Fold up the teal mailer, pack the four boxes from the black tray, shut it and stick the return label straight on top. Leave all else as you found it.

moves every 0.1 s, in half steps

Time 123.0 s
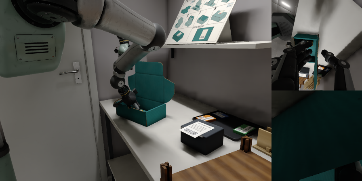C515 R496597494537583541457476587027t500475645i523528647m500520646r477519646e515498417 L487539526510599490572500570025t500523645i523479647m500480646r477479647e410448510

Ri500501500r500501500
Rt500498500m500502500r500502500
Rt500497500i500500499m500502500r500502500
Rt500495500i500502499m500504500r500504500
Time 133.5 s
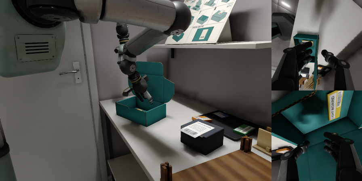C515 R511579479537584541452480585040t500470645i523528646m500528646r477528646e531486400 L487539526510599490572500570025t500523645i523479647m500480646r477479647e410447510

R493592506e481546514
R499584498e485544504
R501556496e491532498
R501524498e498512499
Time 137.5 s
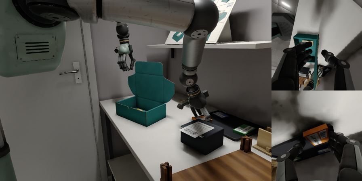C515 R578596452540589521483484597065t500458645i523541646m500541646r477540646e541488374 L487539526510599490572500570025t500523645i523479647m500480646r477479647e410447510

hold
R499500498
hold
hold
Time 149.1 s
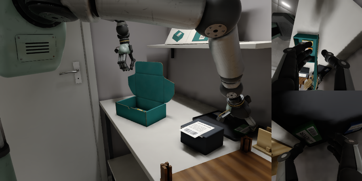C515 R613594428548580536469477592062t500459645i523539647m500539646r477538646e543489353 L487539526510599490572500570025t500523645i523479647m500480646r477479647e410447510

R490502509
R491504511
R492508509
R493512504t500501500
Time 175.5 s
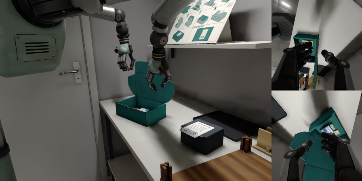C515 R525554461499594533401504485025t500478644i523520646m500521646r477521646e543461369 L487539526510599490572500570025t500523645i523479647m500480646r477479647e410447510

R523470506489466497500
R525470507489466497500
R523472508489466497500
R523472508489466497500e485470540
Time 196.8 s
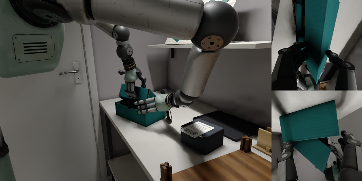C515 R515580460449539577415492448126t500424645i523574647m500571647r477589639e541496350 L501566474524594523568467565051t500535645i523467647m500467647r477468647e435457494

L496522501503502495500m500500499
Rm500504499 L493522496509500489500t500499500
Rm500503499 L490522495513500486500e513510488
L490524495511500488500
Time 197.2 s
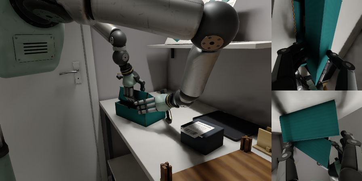C515 R515580460449539577415492448126t500424645i523574647m500575646r477589639e541496350 L500570473530591528566458562052t500536645i523467646m500466646r477467646e436459493

L490524493508500493500r500501500
L490522493502500499500t500495500i500502500m500502500r500502500
L490518493497500503500t500493499m500503500r500503500
L493512498
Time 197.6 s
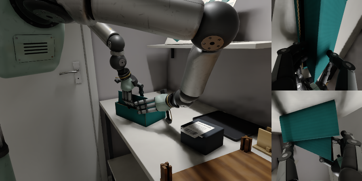C515 R515580461449539577415492448126t500424645i523574647m500576646r477589639e541496350 L498573471532589531565455561053t500537645i523466646m500466646r477466646e437462492

Lm500502500
hold
L498502501
L496504499497500503500
L490508495490500509500
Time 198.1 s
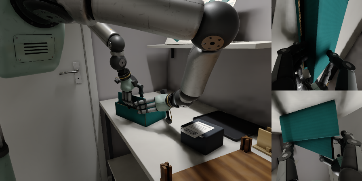C515 R515580461449539577415492448126t500424645i523574647m500576646r477589639e541496350 L497574470531591529566458562053t500537645i523467646m500466646r477467647e437462492

L485512490484500515500
L485514490481498520500
R497514497 L487518491481500520500i500502500m500502500
R496502495 L492520494486500515500t500500501i500499500m500499500r500498500
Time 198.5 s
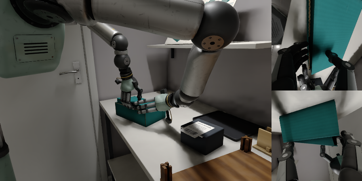C515 R515580461449539577415491448126t500424645i523574647m500576646r477589639e541496349 L495578468518597517570475566048t500533644i523468646m500468646r477469646e436464494

R500488494 L494522495490500509500
R511480482 L494524495
R516478477 L495520497
R508486485499502502500
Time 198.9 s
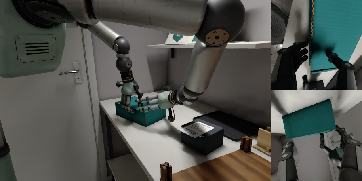C515 R518576457448540576415487448126t500423645i523574647m500576646r477589639e542493346 L494582467516598515571478567051t500535645i523467646m500467646r477467646e436468494

R499496496
hold
hold
hold
L498498501500500500500t500499500
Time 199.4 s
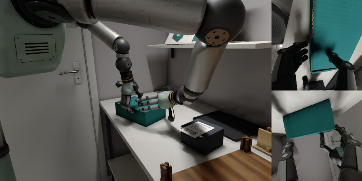C515 R518576457448540576415487449126t500423645i523574647m500576646r477589639e542493346 L494582467516598515571478567051t500536645i523467646m500467646r477467646e436468494

hold
hold
hold
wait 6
R501496496 L497504497
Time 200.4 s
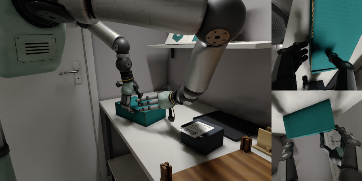C515 R518576457448540576415487449126t500423645i523574647m500576646r477589639e542493345 L494582467516598515571478567050t500535645i523467646m500467646r477467646e436468494

R504494491499500498500 L498508494
L496508495499500502500
R499498498
hold
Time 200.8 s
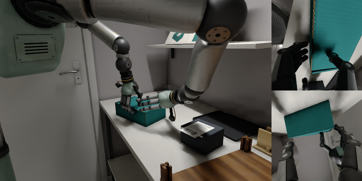C515 R518576456449540576415487449126t500423645i523574647m500576646r477589639e542492344 L494582467516598515570478567052t500536645i523467646m500467646r477467646e436468494

Lt500497499
R499496498501502502500t500503500i500498500m500496501r500483508 L499504496i500501500m500501500r500501500
R508490483505510509500t500506500i500495500m500492501r500479508 L496490495t500495500i500505500m500505500r500505500
R518484468511520518500t500509501i500492500m500490501r500478507 L495468497t500491500i500508500m500508500r500508500
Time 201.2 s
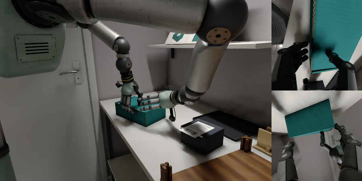C515 R519575455450538578414485452126t500426645i523572647m500572646r477577644e541492342 L494582467515598515571479567049t500534644i523468646m500468646r477468646e436468494

R521480458513526523500t500510500i500490500m500489500r500484502 L499442517t500490500i500504500m500505500r500505500
R515482458513526523500t500509500i500490500m500489500r500488501 L506432542497500503500t500496500i500504500m500505500r500505500
R503488462513526523500t500508500i500489500m500489500r500489500 L507452575493500506500t500496500i500504500m500504500r500504500
R490492467513526523500t500506500i500489500m500489500r500489500 L510480599492500507500i500502500m500502500r500502500
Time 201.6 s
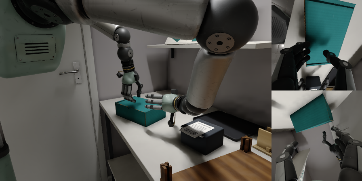C515 R523571446461522589409474467103t500437645i523559647m500558647r477559647e537496330 L496570475513598513572482568035t500527645i523474646m500475646r477475646e431460498

R484496467513526523500t500505500i500489500m500489500r500489500 L514490611492500509500t500491498i500505499m500504499r500504499
R482498466515526523500t500506500i500489500m500489500r500489500 L515490608492500509500t500498500i500502500m500501500r500501500e497500503
R482496466515526523500t500508499i500489500m500489500r500488500 L513490602493500506500t500496499i500502500m500503500r500503500e505502496
R479498462513526523500t500509499i500489500m500488500r500488500 L512490599493498506500t500502501i500499501m500500501r500500501
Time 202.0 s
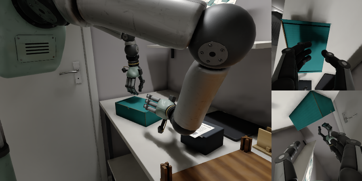C515 R520570439477508597410460482084t500443646i523546647m500545647r477546647e533502323 L499568499507600507572490568028t500523644i523477646m500477646r477477646e429460500

R479496464513526523500t500510500i500489500m500488500r500488500 L505494561i500500501
R478496467515526523500t500510500i500489500m500488500r500488500
R478496467515526523500t500510500i500488500m500488500r500488500 L496498501
R478496467512524521500t500510500i500488500m500488500r500488500
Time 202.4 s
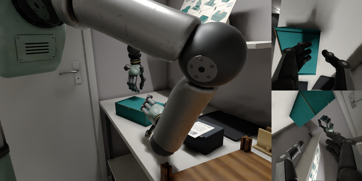C515 R517569431497495600416445495060t500454645i523533647m500531647r477532647e528509319 L500568507505600505572493569029t500524645i523477647m500477647r477477647e430461500

R478496469512524521500t500510500i500488500m500489500r500488500
R478498467513526523500t500511500i500494500m500495500r500495500
R478496467513526523500t500511500i500494500m500495500r500495500
R480496468513526523500t500512500e460546485
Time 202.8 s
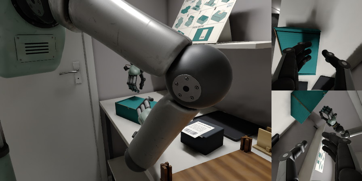C515 R513569424517488598427432504039t500465645i523523647m500522647r477522647e522517318 L500568507505600505572493569029t500524645i523477647m500477647r477477647e430461500

R478496469515526523500t500512500m500498500e450548477
R478496467512526521500t500504499i500497499m500498499r500497499e445544475
R478494469512526521500t500510497i500494498m500495498r500494498e440540474
R478496469513526523500t500503500i500500499m500500499r500500499e436540473
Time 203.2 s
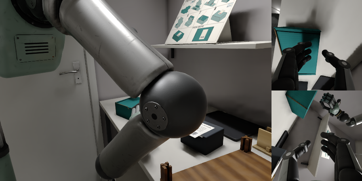C515 R510568417538483591441420510026t500475645i523519646m500519646r477518646e510526312 L500568507505600505572493569029t500524645i523477647m500477647r477477647e430461500

R478496469513526523500t500502500i500501500m500500501r500500501e432538474
R480494468513526523500t500506499i500498500m500498500r500499500e429536473
R480494468512526521500t500501501i500502501m500502501r500502501e426532474
R478494469512526521500e420528476
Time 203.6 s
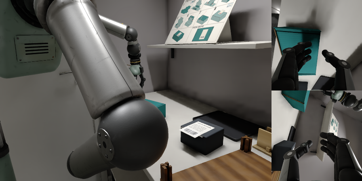C515 R506567410558484580459410512020t500479644i523518646m500518646r477518646e495533305 L500568507505600505572493569029t500524645i523477647m500477647r477477647e430461500

R478494469513526523500t500499501e418522476
R480494468513526523500i500501500m500501500e414518477
R483496470513526523500e410514478
R493500469512526521500e411508480
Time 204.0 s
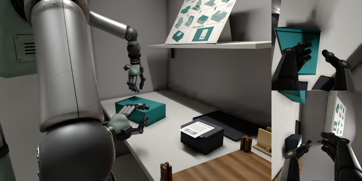C515 R503566403575489565478403509024t500478645i523520647m500520647r477520647e476537300 L500568507505600505572493569029t500524645i523477647m500477647r477477647e430461500

R526514469509522518500e427502484
R562530469509520516500e442498486
R581538472508516514500e452498491
R586540473508514514500e456502498
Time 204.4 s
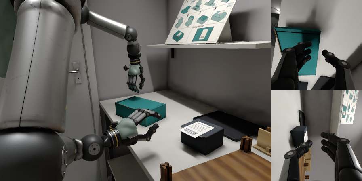C515 R515572396585494552491400504024t500478645i523520647m500520647r477520647e462537297 L500568507505600505572493569029t500524645i523477647m500477647r477477647e430461500

R586542473506514515500e473506506
R580538474506514513500
R547522484
R515506496501502504500
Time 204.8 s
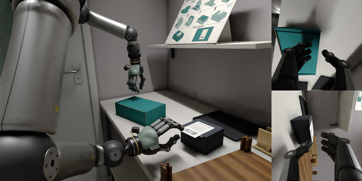C515 R531580390590499544499400500024t500478645i523520647m500520647r477520647e459538299 L500568507505600505572493569029t500524645i523477647m500477647r477477647e430461500

hold
hold
hold
hold
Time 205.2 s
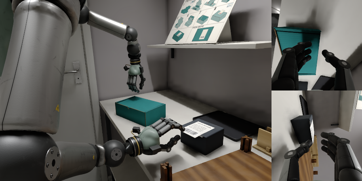C515 R531580390590500544500400500024t500478645i523520647m500520647r477520647e459538299 L500568507505600505572493569029t500524645i523477647m500477647r477477647e430461500

R498496499 L498498499
hold
hold
R496498501 L498498499
hold
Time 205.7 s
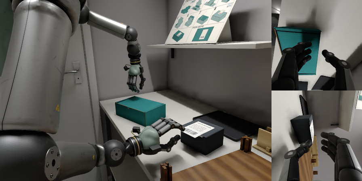C515 R531580390590500544500400500024t500478645i523520647m500520647r477520647e459538298 L500568507505600505572493569029t500524645i523477647m500477647r477477647e430461500

hold
R516512512
R532522524
R538520524
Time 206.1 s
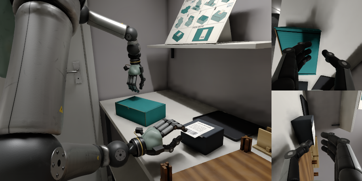C515 R535582393590500544500400499024t500478645i523520647m500520647r477520647e461541302 L500568507505600505572493569029t500524645i523477647m500477647r477477647e430461500

R530512516
R522504510
R515498508
R507496504
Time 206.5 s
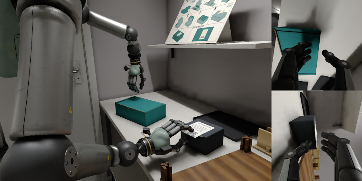C515 R540584396590500544500400499024t500478645i523520647m500520647r477520647e463543305 L500568507505600505572493569029t500524645i523477647m500477647r477477647e430461500

hold
hold
hold
Rt500515498i500493501m500493501r500493501
hold
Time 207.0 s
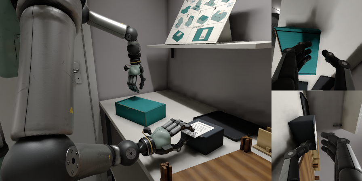C515 R541584396590500544500400500021t500480645i523519647m500519647r477519647e464543305 L500568507505600505572493569029t500524645i523477647m500477647r477477647e430461500

Rt500515497i500493500m500492500r500492500
Rt500509498i500494499m500490498r500494499
Rr500496499
hold
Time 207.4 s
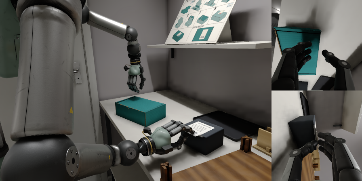C515 R541584396590500544500400500000t500494643i523511647m500509647r477511647e463543305 L500568507505600505572493569029t500524645i523477647m500477647r477477647e430461500

Rm500494499
Rt500503499m500492497
Rt500505498m500490496
Rt500506498m500489495
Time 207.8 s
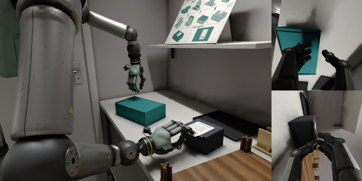C515 R541584396590500544500400500000t500494643i523510647m500508647r477510647e463543305 L500568507505600505572493569029t500524645i523477647m500477647r477477647e430461500

Rt500507497m500489494
Rt500508497m500488494
hold
R498490501
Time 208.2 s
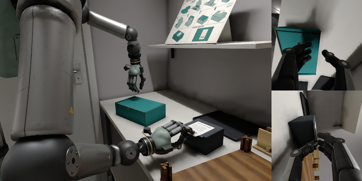C515 R541584396590500544500400500000t500495643i523510647m500508646r477510647e464543305 L500568507505600505572493569029t500524645i523477647m500477647r477477647e430461500

R496478501
R493464498
R488450495t500501499m500498499
R478440490t500501498m500496498
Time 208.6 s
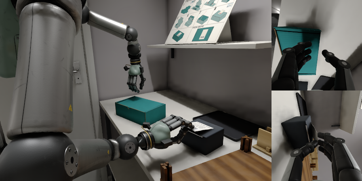C515 R540577396590500544500400500000t500495643i523510647m500508646r477510647e464540301 L501568507505600505572493569029t500524645i523477647m500477647r477477647e430461500

R466434483t500501497m500494497
R445438475m500491496e487468464
R430448468t500503498m500490495e479468464
R452468477t500504498m500489495
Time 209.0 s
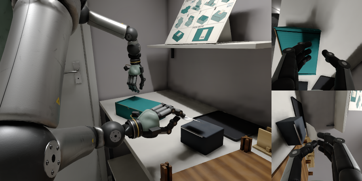C515 R531566392590501544501400500000t500494642i523510647m500507646r477510647e461533293 L500568507505600505572493569029t500524645i523477647m500477647r477477647e430461500

R483488490
hold
R498500501499502498500
R498498501
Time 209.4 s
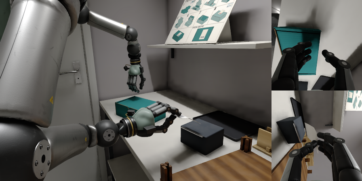C515 R527563390590500544500400500000t500493642i523510647m500507645r477510647e460532292 L501568507505600505572493569029t500524645i523477647m500477647r477477647e430461500

hold
R493498506
R478498538500496500500
R461496574500494500500
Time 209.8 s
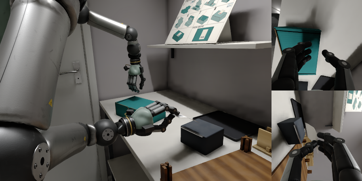C515 R526563393590500544500400500000t500493642i523510647m500507645r477510647e459534294 L500568507505600505572493569029t500524645i523477647m500477647r477477647e430461500

R453496589500494500500
R450496594500494500500
R452496591500494500500
R454498591500494500500e480542566
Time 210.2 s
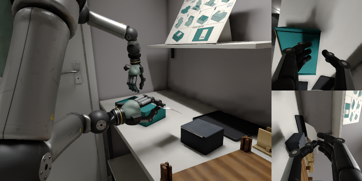C515 R516562414588500548500400500000t500493642i523510647m500507645r477510647e451545308 L500568507505600505572493569029t500524645i523477647m500477647r477477647e430461500

R456500590500492500500
R458502591500492500500
R460504593500494500500
R464506592500494500500
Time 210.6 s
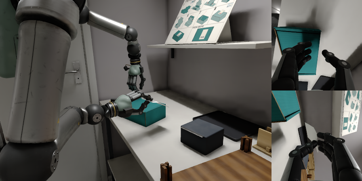C515 R507563434586500552500400500000t500493642i523510647m500507645r477510647e446553324 L500568507505600505572493569029t500524645i523477647m500477647r477477647e430461500

R465508594500494500500
R466510591500494500500
R466510591500492500500
R469510593
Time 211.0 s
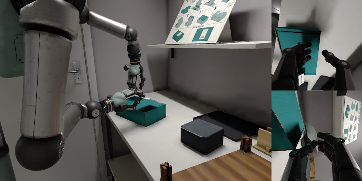C515 R500566455583499556499400500000t500493642i523510647m500507645r477510647e442557342 L500568507505600505572493569029t500524645i523477647m500477647r477477647e430461500

R469512594501494502500e490508588
R471510588501494502500
R480506554
R492500517
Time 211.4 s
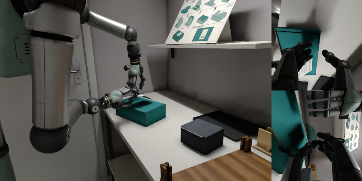C515 R494568473582500558500400500000t500493642i523510647m500507645r477510647e439558358 L500568507505600505572493569029t500524645i523477647m500477647r477477647e430461500

R499498496500498500500
hold
hold
hold
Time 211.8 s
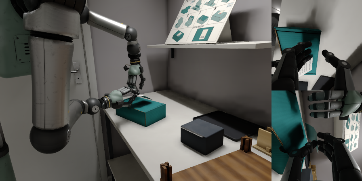C515 R494568473581500559500400500000t500493642i523510647m500507645r477510647e440558357 L500568507505600505572493569029t500524645i523477647m500477647r477477647e430461500

hold
hold
R501500498
hold
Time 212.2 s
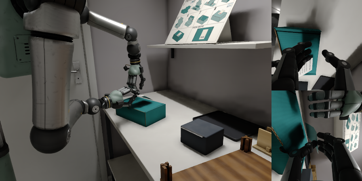C515 R495568473581500559500400500000t500493642i523510647m500507645r477510647e440558357 L500568507505600505572493569029t500524645i523477647m500477647r477477647e430461500

hold
hold
R496504499498500501500
R494510502495500504500
R496514501491500511500
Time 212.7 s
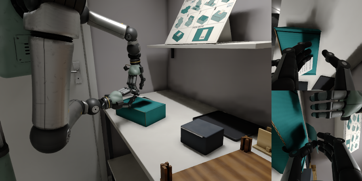C515 R494569473581501559500400501000t500493642i523510647m500507645r477510647e439558357 L500568507505600505572493569029t500524645i523477647m500477647r477477647e430461500

R500516500484500517500 L504498493
R499514498483500520500 L527502463
R499514498481500520500e505500509 L549506432500502500500
R501516498480500523500e519504515 L561508416
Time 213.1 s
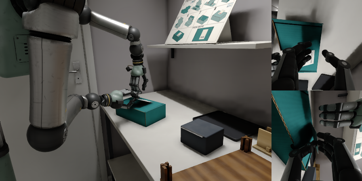C515 R494574474579520557515402514000t500493642i523510647m500507645r477510647e438558358 L506568500505600505572493569029t500524645i523477647m500477647r477477647e435463495

R503514497480500523500e521504521 L558506421
R499512496479500521500e519502524 L534504453
R498510499483500520500e520502525 L510500485
R496506501489500512500e512502519
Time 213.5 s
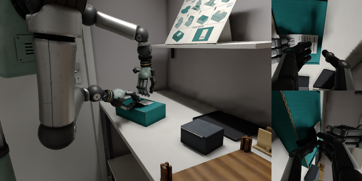C515 R494577473574541553530409528000t500494642i523510647m500507645r477510647e443558363 L514570489505600505573493568029t500524645i523477647m500477647r477477647e442466486

Rt500503501m500499500
Rt500505501
Rt500506501m500497500
Rt500507499m500495498
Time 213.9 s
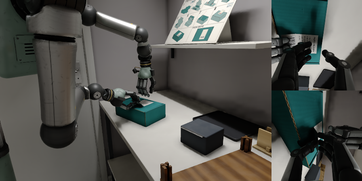C515 R494578473574543552532410530000t500495644i523510647m500509647r477510647e443558364 L514570489505600505573493568029t500524645i523477647m500477647r477477647e442466486

Rm500491497
R498498499t500504498m500488495r500498500 L496508499
R495498497501498502500 L496524499
R495498497 L496534499
